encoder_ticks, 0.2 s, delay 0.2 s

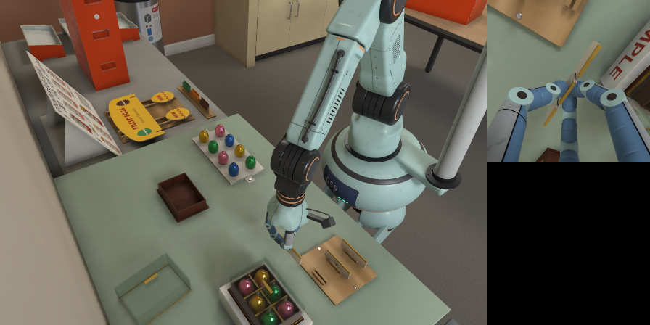R joints -18 16 117 -4 37 20, 378 133 76, -1 1 -100, 100 1 -1, 1, tips 0 -10 146, 6 5 146, -6 5 146. Torso joints 214. Base. Camera 759 506 800, -42 -61 -68, -84 55 3
1842,2229,3381,2003,2474,2280,1,0,-10,146,6,5,146,-6,5,146,214,0,0,2048

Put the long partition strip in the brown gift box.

1993,2243,3336,2037,2501,2103,0,0,-1,142,-3,-2,140,3,-2,140,214,0,0,2048
